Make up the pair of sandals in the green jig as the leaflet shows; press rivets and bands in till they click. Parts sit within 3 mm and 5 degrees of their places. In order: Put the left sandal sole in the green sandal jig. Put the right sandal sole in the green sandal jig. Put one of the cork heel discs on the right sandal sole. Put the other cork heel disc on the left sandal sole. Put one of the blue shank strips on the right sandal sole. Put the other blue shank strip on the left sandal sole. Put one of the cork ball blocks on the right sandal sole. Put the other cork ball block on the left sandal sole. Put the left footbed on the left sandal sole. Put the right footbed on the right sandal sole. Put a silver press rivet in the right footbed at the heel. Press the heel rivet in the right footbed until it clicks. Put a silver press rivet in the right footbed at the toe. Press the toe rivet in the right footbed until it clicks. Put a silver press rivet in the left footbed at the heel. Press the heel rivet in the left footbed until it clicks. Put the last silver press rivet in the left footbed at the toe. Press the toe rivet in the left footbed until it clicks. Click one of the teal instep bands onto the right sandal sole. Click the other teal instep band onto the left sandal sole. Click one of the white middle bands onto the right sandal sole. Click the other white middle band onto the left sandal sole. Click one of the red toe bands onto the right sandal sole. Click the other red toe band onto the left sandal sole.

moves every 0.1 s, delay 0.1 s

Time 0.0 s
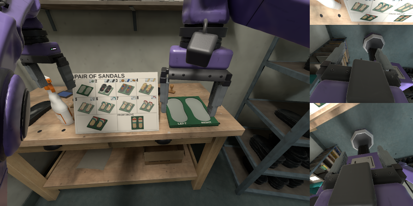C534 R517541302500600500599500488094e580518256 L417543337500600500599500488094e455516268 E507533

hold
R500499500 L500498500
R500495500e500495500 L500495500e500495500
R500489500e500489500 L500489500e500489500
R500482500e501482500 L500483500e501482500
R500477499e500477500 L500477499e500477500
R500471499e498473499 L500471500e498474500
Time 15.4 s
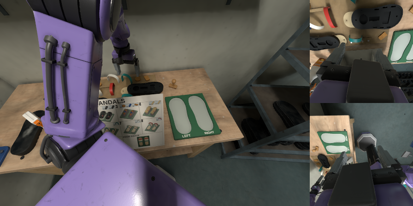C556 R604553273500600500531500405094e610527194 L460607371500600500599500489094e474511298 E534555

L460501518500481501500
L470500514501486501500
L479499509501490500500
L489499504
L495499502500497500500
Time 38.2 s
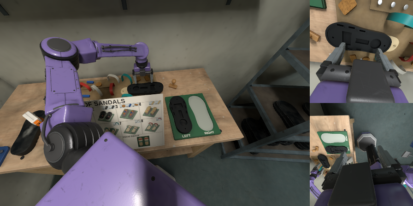C556 R604553273500600500531500405094e610527194 L479639388500600499400500491094e421556334 E534555

hold
L500508500501499500500
L500517500
L500529499
L500535500
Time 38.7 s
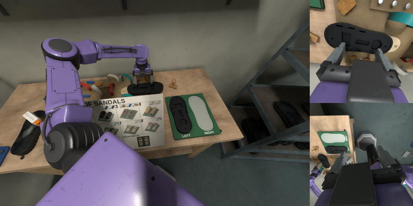C556 R604553273500600500531500405094e610527194 L479643388500600500400500490094e422557334 E534555

L500534500
L500530500501499500500
L500522500
L500517500e503510503
L500510500e500507501
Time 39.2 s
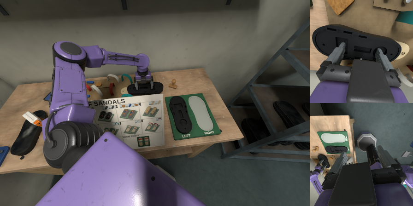C556 R604553273500600500531500405094e610527194 L479655388500600500401500490094e425561336 E534555

hold
hold
L500500500500500500494
hold
L500499500500501500494
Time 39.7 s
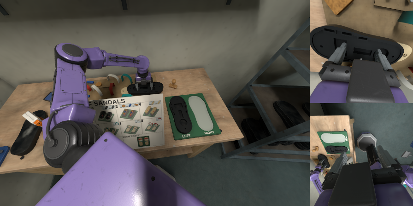C556 R604553273500600500531500405094e610527194 L479656388500600500401500489088e425562336 E534555

hold
L500499500500500500494
hold
L500499500500500500494
hold
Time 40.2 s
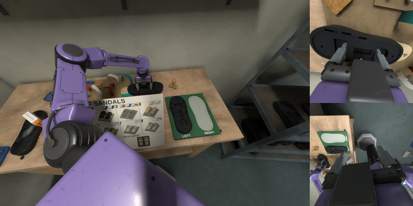C556 R604553273500600500531500405094e610527194 L479656388500600500401500490081e425562336 E534555

L500500499500500500504
hold
hold
hold
L500489500500500500504
L501477500
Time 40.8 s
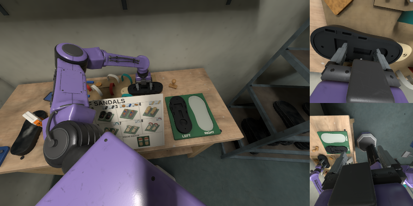C556 R604553273500600500531500405094e610527194 L479656388500600500401500490080e425562336 E534555

L501459500
L503446498500499500500
L510438494500495500500
L519439489500490500500
L531452483500484500504e510478498
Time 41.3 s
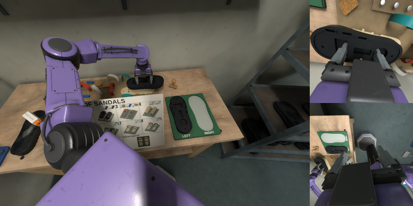C556 R604553273500600500531500405094e610527194 L482635387500600501401500485080e422554333 E534555

L540468479499480500500
L546484476499477500500
L548495476499476500500
L548500475500476500500
L548503475500476500500
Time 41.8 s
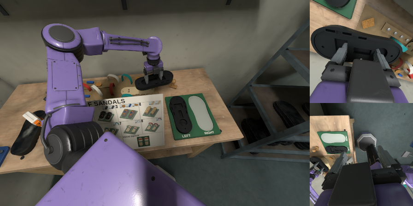C556 R604554273500600500531500405094e610527194 L499628378500600500411500455079e433546334 E534555

L547503474500476500500e538489502
L548503474500476500500
L548503475500476499500
L548503475500476499500
L547503475500476499500
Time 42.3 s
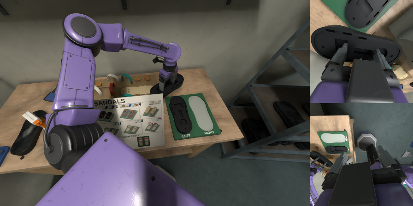C556 R604553273500600500531500405094e610527194 L519629368499600500432500427079e450541335 E534555

L547502475500476500500
L547502475500476500500e544497492
L548503475500476500500e544499490
L548503475500476500500e543502489
L547503475500476500500
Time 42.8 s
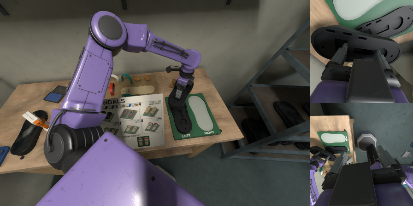C556 R604553273500600500531500405094e610527194 L539631358499600500461499408079e469540331 E534555

L547503475500476499500
L547503475501476499500
L548505475501476499500
L547510475500476500500
L543519477500478500500
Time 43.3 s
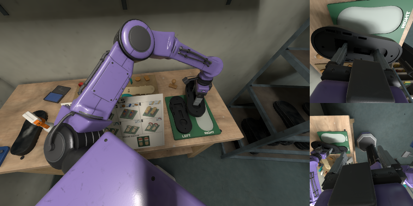C556 R604553273500600500531500405094e610527194 L559633348499600500496500400079e488542324 E534555

L537528480500482499500
L527536486501487499500
L517539491500492499500
L507534496
L502526499500498500500
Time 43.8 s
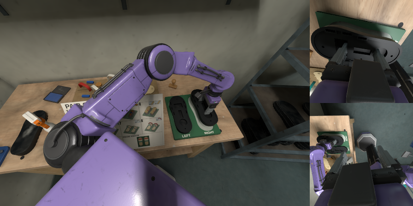C556 R604553273500600500531500405094e609527194 L571647342499600499515499401079e500553319 E534555

L500515501
hold
L500501500
hold
hold
hold
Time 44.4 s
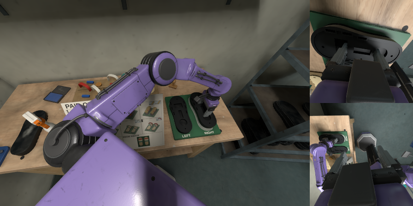C556 R604553273500600500531500405094e610527194 L571651342499600500516500401079e501556319 E534555

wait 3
L499505500501501499500e499503503
L499511500e499506503
L498514499
L499512500
L499510500
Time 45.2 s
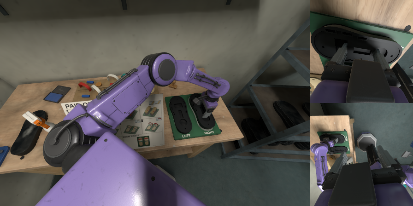C556 R604553273500600500531500405094e610527194 L570655342500600500515500401079e501558319 E534555

L500509500
hold
L500502500
hold
hold
L500500500500501500512
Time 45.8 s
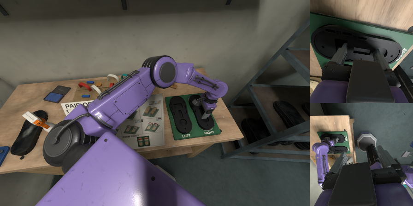C556 R604553273500600500531500405094e610527194 L570657342500600500515500401079e501560319 E534555

hold
hold
hold
L499495500
L499485500
L492476505500497500500
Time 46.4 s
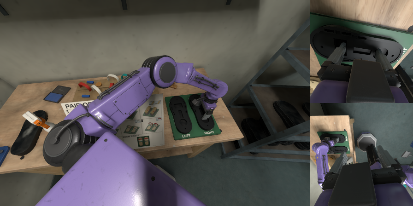C556 R604553273499600500531500405094e610527194 L570656342500600500514500401091e501559320 E534555

L479472514500492500500
L464475525500486500494
L452482534500482500500
L446488538500480500494e461476519
L443492540500479500500e461480518
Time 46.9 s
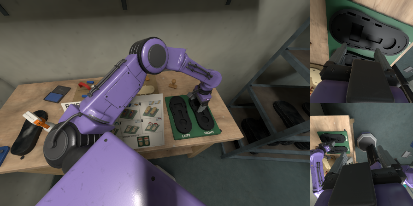C556 R604553273499600500531500405094e610527194 L556647351500600501532500405081e490547324 E534555

L443493540500479500494
L443493540500479500500
L442493540500479500494
L442493540500479501500
L442493541500478501494
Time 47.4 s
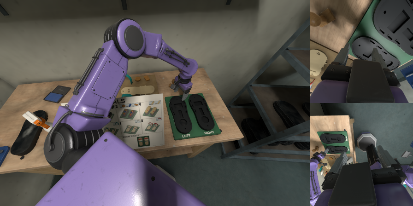C556 R604553273499600500531500405094e610527194 L532644368501600501559500419069e474540330 E534555

L443492541500478501500e465496509
L443493540500478500495e465498509
L443492540500479500500
L442493540500479500500
L442493541500479500500
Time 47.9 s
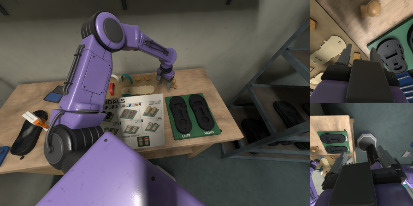C556 R604553273499600500531500405094e610527194 L508641384500600501581500441058e461539333 E534555

L443493540500479500500
L443493540500479500500
L443493540500479501500
L443493541500479501500e479514507
L443493540500479501500
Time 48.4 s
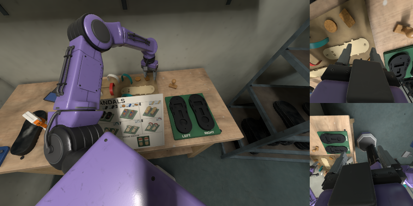C556 R604553273500600500531500405094e610527194 L484638401500600500595500469058e451542335 E534555

L444493539500479500500
L449496535500481500500
L458500530501484500500
L471506521501489500500
L484512512
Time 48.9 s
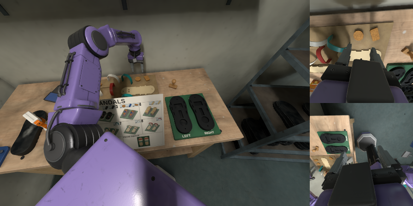C556 R604554273500600500531500405094e610527194 L466637414500600500600500493058e446550338 E534555

L494513504
L499509501
L500503500500500501500
hold
hold
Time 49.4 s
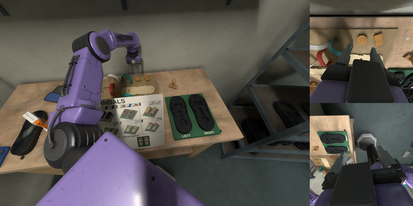C556 R604554273500600500531500405094e610527194 L463640416500600501600500496058e446554339 E534555

hold
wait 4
L501509500
L502518499500500499500
L503531499
L502537500
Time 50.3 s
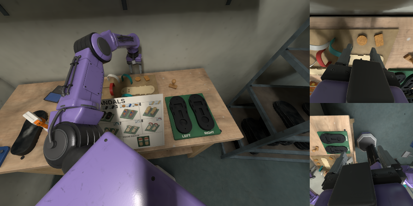C556 R604554273500600500531500405094e610527194 L463643416500600500600500496058e447557340 E534555

L501538500
L500533500
L500525500
L500518500
hold
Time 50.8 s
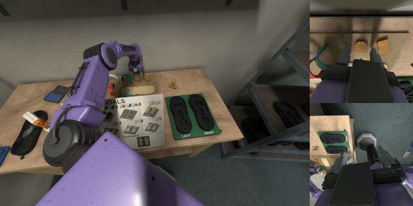C556 R604554273500600500531500405094e610527194 L464656416500600500600500496058e449565341 E534555

L500505500
hold
hold
hold
L500499500500499500494
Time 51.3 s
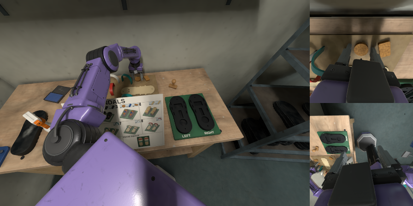C556 R604554273500600500531500405094e610527194 L464659416500600500600500496058e450567342 E534555

hold
L500499500500500500494
hold
L500500500500500500494
hold
